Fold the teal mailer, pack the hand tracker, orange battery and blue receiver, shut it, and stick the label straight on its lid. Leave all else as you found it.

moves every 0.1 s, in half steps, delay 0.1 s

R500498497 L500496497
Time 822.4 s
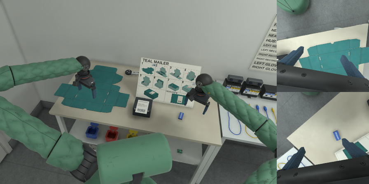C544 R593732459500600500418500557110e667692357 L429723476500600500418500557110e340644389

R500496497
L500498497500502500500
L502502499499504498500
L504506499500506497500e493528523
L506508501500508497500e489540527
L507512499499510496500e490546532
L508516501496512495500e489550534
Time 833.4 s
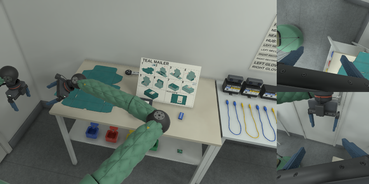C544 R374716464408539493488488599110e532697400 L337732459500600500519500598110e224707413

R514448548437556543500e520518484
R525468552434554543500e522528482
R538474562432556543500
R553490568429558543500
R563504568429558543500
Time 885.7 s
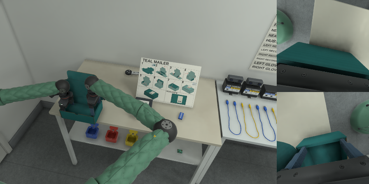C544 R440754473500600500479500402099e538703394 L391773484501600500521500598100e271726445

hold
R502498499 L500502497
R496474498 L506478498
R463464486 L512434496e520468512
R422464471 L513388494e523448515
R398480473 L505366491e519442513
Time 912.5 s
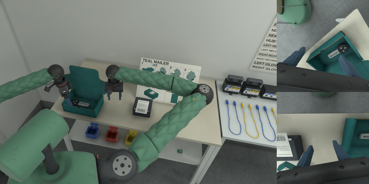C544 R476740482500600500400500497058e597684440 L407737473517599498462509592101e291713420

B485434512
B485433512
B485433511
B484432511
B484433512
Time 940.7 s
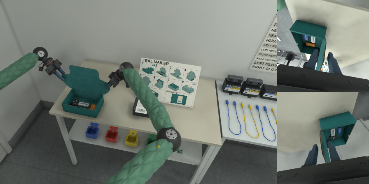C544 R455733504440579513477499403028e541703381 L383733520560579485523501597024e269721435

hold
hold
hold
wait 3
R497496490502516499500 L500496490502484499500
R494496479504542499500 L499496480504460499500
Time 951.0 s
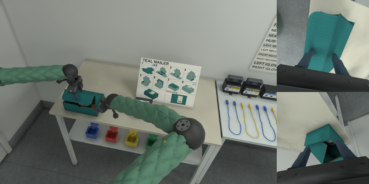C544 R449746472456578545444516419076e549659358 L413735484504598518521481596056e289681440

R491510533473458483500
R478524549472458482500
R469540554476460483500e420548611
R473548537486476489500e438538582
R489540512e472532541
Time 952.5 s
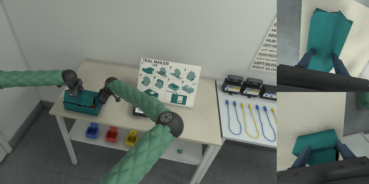C544 R444755485458590510479501402076e537672379 L414741487508595531521468592057e288685441

L503518523
L501522514502500499500
L498526504515500496500
L496526495525500495500e492510499
L498516494520500496500
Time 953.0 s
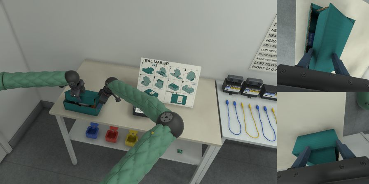C544 R444755485458590510479501402076e537672379 L415747491508594532521467592057e288687441

hold
hold
hold
L496498485483500504500
L492500471465500508500
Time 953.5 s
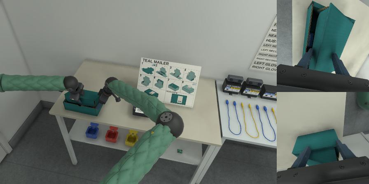C544 R444755485458590510479501402076e537672379 L415749490508592538520461590057e288687441

L492510468461502509500
L494520474465502508500
L496526483474500506500
L498524488483500504500e519520508
L498522494490500503500e515516506
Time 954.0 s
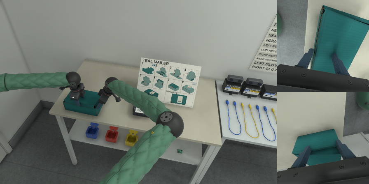C544 R444755485458590510479500402076e537672379 L413753485502599511522489597057e291691443

L497516497494500502500e515514506
L497516497496500501500
hold
hold
R499496496 L497490497
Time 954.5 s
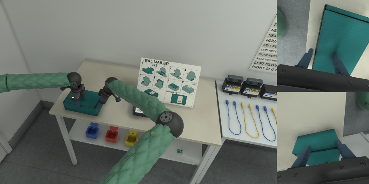C544 R444755485458590510479501402076e537672379 L413754484502600509522491597057e292691443

R502480496500500497500 L492468499497500500500
R516476495513500494500 L460460512504502489500
R532480489525502493500 L422462522512504480500e406506471
R531494488533502493500e526490469 L399472528515506475500
R522504492535500492500e519494476 L399478531518508472500
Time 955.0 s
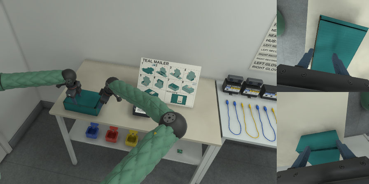C544 R449753484461590520479512403076e542668372 L403748488511599513523485596056e274690437

R514516499535500492500e510496487 L405498539520508468500
R510524502533500493500 L412514544524510463500
R504526502535500495500e507510496 L420532544527510457500
R500524500533500493500e512524498 L434544539529510456500
R492530499525500495500e504536512 L474566521520508468500
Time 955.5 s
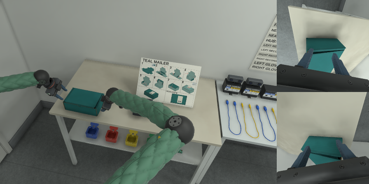C544 R452758484466582546480542411076e546666367 L381751499542586530522458588056e244705420

R484536500e497550525 L512582506510504484500
R480528504506500501500e494548528 L536562494503502495500
R481520505e493542526 L532532492
R480502504e487526526 L522504492
R482496500 L518498490
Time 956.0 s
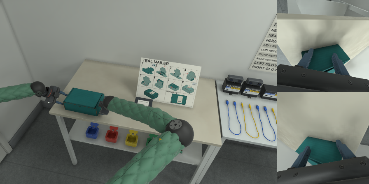C544 R447765486467578553481550416076e546674370 L383765500553578534519450584056e244712420

R489496499 L511496494
R496498498
hold
hold
R497494500494500502500 L509492498493500501500
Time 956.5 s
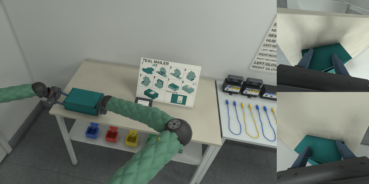C544 R445765486468578554481550416076e545674371 L384765500552578535519450584056e244712420

R498486501487500503500 L508486501487500503500
R501478507478500505500 L509478505480500504500
R500474510471500508500 L509474508471500506500
R500470516465500511500e477520532 L510468512464500506500
R501468517462500510500e473524537 L511466517461502506500
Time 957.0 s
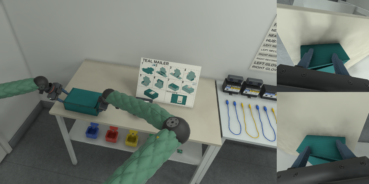C544 R446760488465586537479531407076e542674374 L385760502548586518521469593056e251709425

R501468520462500510500e469530544 L510468518461502506500
R502468522462500510500e464532548 L511468520462500508500
R502472522462500510500e458536553 L512470521461500509500
R503472523462500510500e452534555 L512472521461500509500
R505476525462500510500e446534557 L509474524461500509500
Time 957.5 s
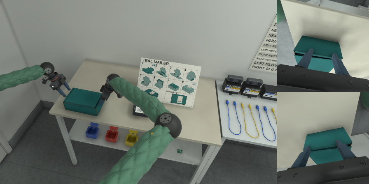C544 R447753494458590506478496402076e535679383 L387754508542590487522504597056e266706434

R506478526464500509500e440534559 L507476525462500508500
R505478525466500509500e439534558 L509478524467500507500
R505484522471500508500 L508484519471500506500
R504488512481502505500 L504490512481500505500
R503494503491500502500 L502492506
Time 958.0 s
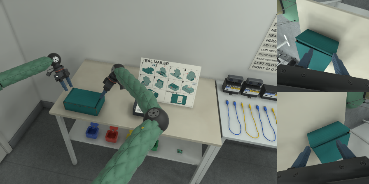C544 R448750501451585482479469407076e524683393 L388750514537585463521531592056e281705440

R500494497500500500500 L500494497
R499496493504500499500 L499496493504500499500
R499502486515500496500 L499502486513500497500
R498510478523500494500 L496506480525500495500e466506487
R496512473532500492500 L494512471533500493500e451506481
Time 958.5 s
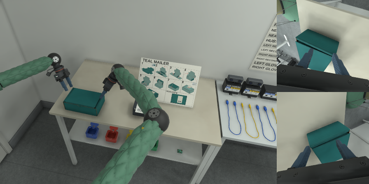C544 R448751499453588489479476405076e528682390 L388751512538587469522524595056e276705439

R495512468538500492500e538490464 L495512468536500491500e443506477
R495516468538500492500e535496467 L493518469536500491500
R497518471538500492500e530492470 L496516473539500491500
R497520474538500492500e525492474 L497520474538500492500
R497524474539500491500 L495524475538500492500
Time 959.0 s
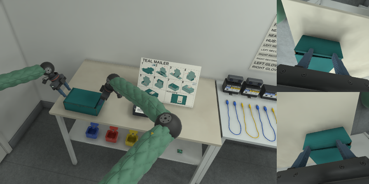C544 R446754492460589519478511403075e538676379 L386754505545589500522489597056e259705430

R496534473536500491500 L494534474538500492500
R495552475535500489500 L495550475536500494500
R496566480532498489500e501492494 L496564480533502496500
R496578480528498487500e494494502 L499574483530502499500
R498494517503502500496e495502507 L505504509496500501500
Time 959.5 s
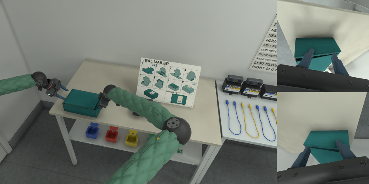C544 R446759487463584539478533408076e543674373 L385762500551582526520460589056e248710423

Re499486498
hold
hold
hold
R510488500 L491490502
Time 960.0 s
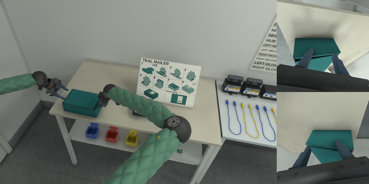C544 R446753489463583541477535409072e543670371 L385753502552583522519464591056e249706424

R523482494 L488478502497498503500
R529474476 L512448477492496522500
R530472458e524500470 L548428445486494543500
R532472448e526498466 L587444426484492550500
R532476448e526502466 L604482425482492548500
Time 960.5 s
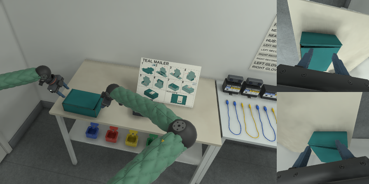C544 R453748482463583542477535409072e550669363 L392743495531594516522476595056e261694431

R528478452e525504467 L611508427484492547500
R524482457e522504469 L601516433486494543500
R514484470e515504480 L569534452490496529500
R503490485e503508500 L533548473
Re496508511 L502544493498498504500
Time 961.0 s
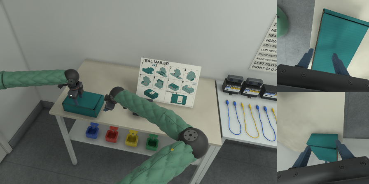C544 R458744474463583541477535409072e555668355 L413750481502600507522493597056e290687442

L497526497
L499516498
L500514497
L500510497
L499504498
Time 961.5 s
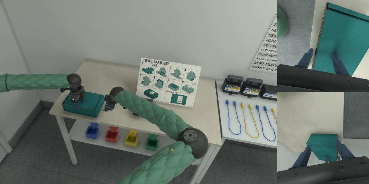C544 R458744473463583541477535409072e555667354 L413756481501600507521493597056e291690442

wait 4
R497498500
hold
hold
hold
R526502491515504493460 L497486500
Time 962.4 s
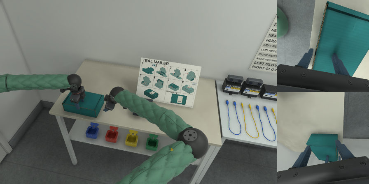C544 R458745474463583541477535409072e555668355 L413756481501600507522493597056e291690442

R555506486530510483460e514476463 L497474500
R573506479539514478460e518474452 L497462497
R568502478539514478500e529512456 L489462506
R568508478539514478475e549574452 L472468528496502501500
R572510480539514478500e555602447 L458472550493502501500
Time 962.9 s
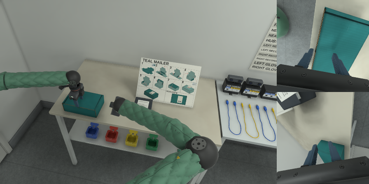C544 R474747469482571568477564427029e563670340 L411748483501600506522494597056e290687442

R576508482539514478500e548600445 L452474558493500501500
R577504481544514477500e539590447 L441474554493500501500e485500494
R581504476547516475500e534588444 L427476549e477498493
R585502472550518472500e530586442 L417478547497500500500e470500491
R588502469553518473500e524582444 L412486541498500501500
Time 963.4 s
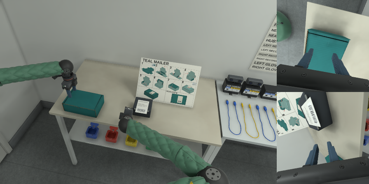C544 R496749464504541591485590460026e575693323 L395743497501600500523500597056e281685439

R593504468554518471500e518578449 L404490537
R580504471545516476500 L415494528
R543498483527510486500 L452494514
R511498494
hold
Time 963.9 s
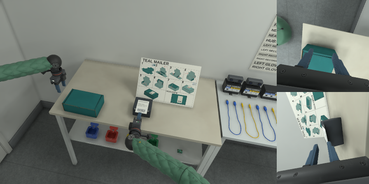C544 R511750459518511598497599490026e578705312 L380741503500600500523500597056e272686435

hold
R500512516 L499498498500500500466
R502524532
R504524543
R505514545
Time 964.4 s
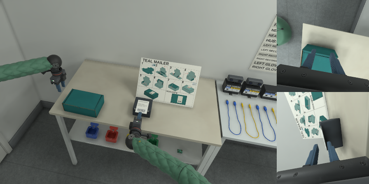C544 R512754464518510598498599490026e577706318 L380742503500600500523500597022e272686435

R507504543e490498547 L497496497
R505498537e489494540
R502494522e491498530
R501498507e494500521
Re496500514
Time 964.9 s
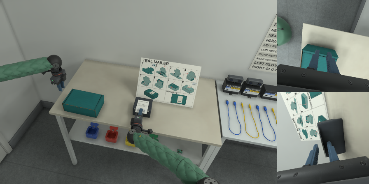C544 R514755472519511598497599490026e575705324 L380742503500600500523500597022e272686435

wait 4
L497496500
hold
hold
hold
R496496498500500500474
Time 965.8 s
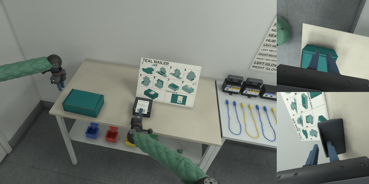C544 R514755472519511598498599490026e575705324 L380741503500600500523500597022e272686435

hold
hold
R499498498
hold
hold
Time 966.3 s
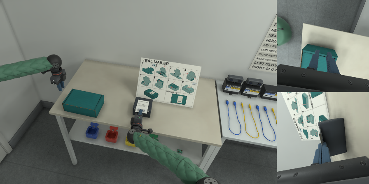C544 R513755472519510598498600491000e575705324 L380741503500600500523500597022e272686435

R499502498
hold
R499492498
R497476497
R498458491
R496448483
R492450465
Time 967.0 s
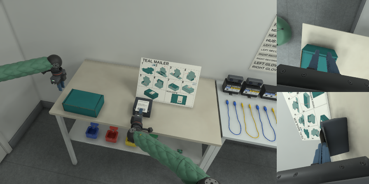C544 R513750471518511598497599490000e576703321 L380742504500600499523501597022e272686435

R487458443e508488468
R485464427e510488456
R482466421
R486476439
R493486469
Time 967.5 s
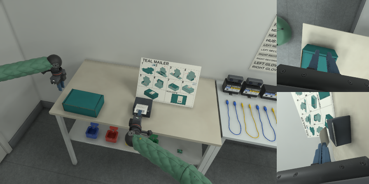C544 R510741456519511598497599490000e579702308 L380741503500600500523500597022e272686435

hold
hold
hold
R453488525
R408484549e472480626
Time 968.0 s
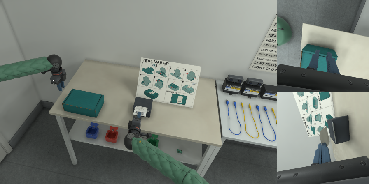C544 R510740454519511598497599490000e578701310 L380742503500600500523500597022e272686435

R376486560e455480660
R376492550499502498500e449484653
R374494541e441490649
R373494534500502500500e434492644
R372498532e428502639
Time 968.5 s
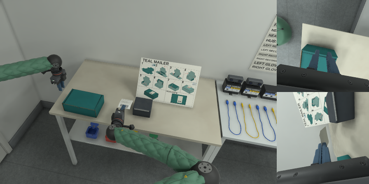C544 R480738467519511597498599489000e566697346 L380741504500600500523500597022e272685435

R372498532500502500500e419502635 L497496497
R373498534500502500500e408506631
R373496534502502499500e403506625
R373500531500502500500e405516614
R376498531e397516607
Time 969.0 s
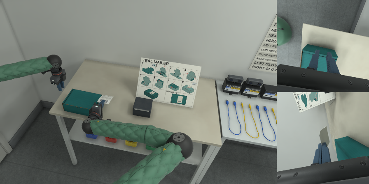C544 R447738477521511597498599490000e544697378 L379742503500600499523501597022e272686435

R372500532500502500500e393518603
R382502532e397516589
R418520526e418522564
R458536519 L510498497
R489536509 L549498494
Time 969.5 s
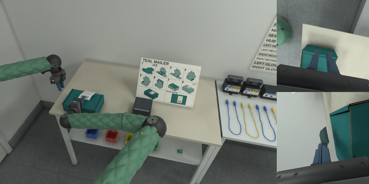C544 R419741485523511597498599489000e522701397 L379742504500600499523500597022e273686435

R500528500 L590500491
R502520496 L616502490e599506536
R501518494 L615502492e606506535
R496520493 L612500491e604504529
R499518493 L609504491
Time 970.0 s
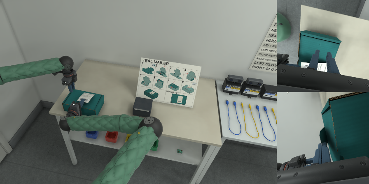C544 R418749485522511597497599490000e521705398 L403743502500600499522501597022e293685442

R501512494 L598520490
L581536491
L546544493
L517544496e526528507
L499536498
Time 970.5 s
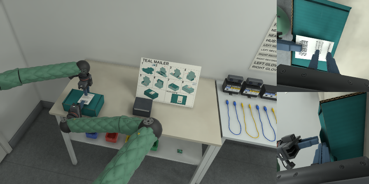C544 R418751485522511597497599489000e521706398 L422751501500600499522501597022e308690446

L497526497
L499516498
hold
hold
hold
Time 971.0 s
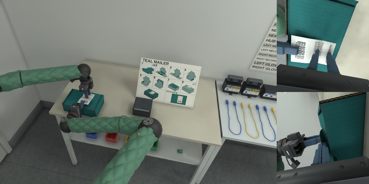C544 R418751485522512597497599489000e521706398 L422754501500600499522501597023e308691446

R500494497503500500510
hold
hold
hold
hold
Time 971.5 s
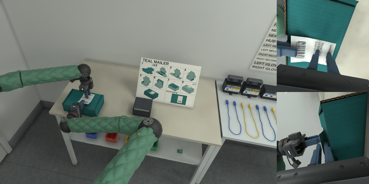C544 R418751485522510597497599490010e521706398 L422754501500600500522500597022e308691446

hold
hold
hold
R497498490
R493498472e497502503
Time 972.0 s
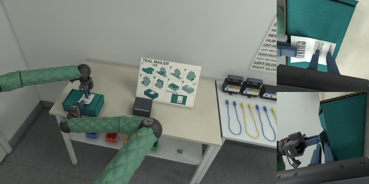C544 R418751484522510597497599490009e521707398 L422754501500600500522500597022e308691446

R496496454e502500499
R505492439
R526486427
R554476420e557490456
R575472415e574482439 L499500496
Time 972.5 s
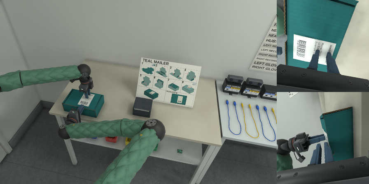C544 R423749469522511597497599490010e528705393 L422754501500600500523500597022e308691446

R579470417e578482431 L501482494
R580470414e583490422 L494474471
R580466411e583488415 L483474429
R560474431e561492432 L480494418
R529484463 L485510447
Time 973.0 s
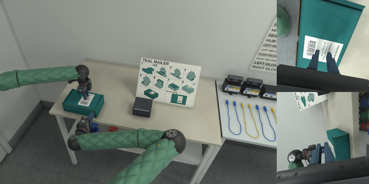C544 R442742448522510597497599490010e548700374 L420751490500600500522500597022e301688445

L495526484
L497530500
R498500501 L497520500
hold
L497512497
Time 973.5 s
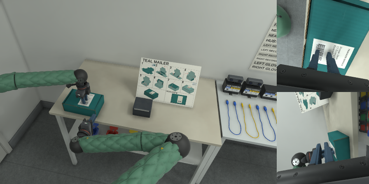C544 R443741447522510597497599490010e549700372 L420755488500600500522500597023e301691445

hold
hold
R499498498500500500540 L477468493498496501540e489488496
R499498498500500500540 L450428486498492501540e461470488
R497494497500500500540 L411416480499486498540e424468477
R496494495500500500540 L382438470499482498540e399482468
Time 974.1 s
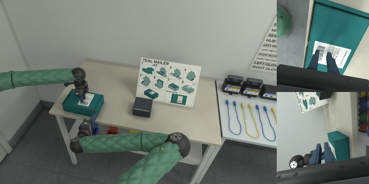C544 R443742448522511597497599490027e549700372 L413747487500600500519500598041e291685442

R496496498500500500532 L365458468500478500500e385492460
R497498500 L365464468500478500500e389496456
L365466468498478501500e390500450
L368466468498478501500e393502445
L367464467498476501500e393502438
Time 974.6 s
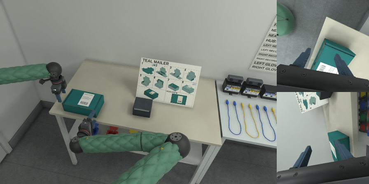C544 R443742447522511597497599490070e549700372 L380737479500600500500500600071e260682428

L377466469498478501500e404504439
L421478479
L470488491
L502498499498500501500
hold
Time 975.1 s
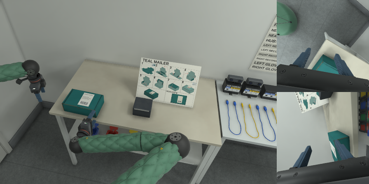C544 R443741447522511597497599490070e549700372 L360731474500600500488500599071e246682419

L500498497
hold
R501494494 L499494496
L501494494
hold
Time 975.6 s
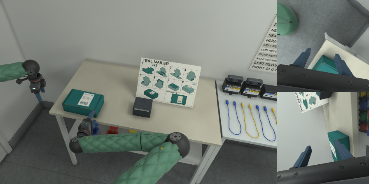C544 R443741447522511597497599490070e549700372 L359731474500600500488500599071e246682419

hold
hold
hold
hold
hold
